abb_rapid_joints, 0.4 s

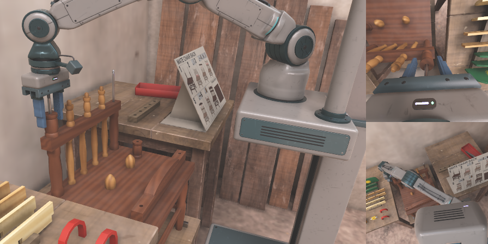R joints -40 62 -10 55 9 63 33, 611 402 949, 0 0 -100, 2 100 0, 52. Torso joints 601. Base. Camera 109 996 1255, 24 -90 -38, -96 -29 8
MoveAbsJ [-40.3,62.1,-9.5,55.2,9.5,63.3,32.7], vmax, fine, tool0;
g_MoveTo 51.7;
Set_torso [600.9];
Set_base [0.0,0.0,0.0];

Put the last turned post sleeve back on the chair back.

MoveAbsJ [-41.5,58.8,-9.6,60.7,9.4,61.1,33.1], vmax, fine, tool0;
